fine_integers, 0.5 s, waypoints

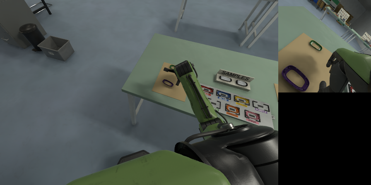R 502 -408 31, -5 -6 -100, 69 -73 1, 28, tips 16 17 107, 16 77 108, 6 44 75, -10 40 66. Base. Camera 117 -21 637, 52 -16 -84, -29 -96 0
50236,-40785,3070,28789,11480,-1145,2834,1575,1709,10659,1596,7698,10791,648,4390,7460,-998,4021,6618,0,0,0

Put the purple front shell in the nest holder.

52284,-34125,7595,30127,10109,2412,2820,1550,1720,10682,1582,7709,10793,649,4391,7470,-997,4020,6654,2,-2,-2
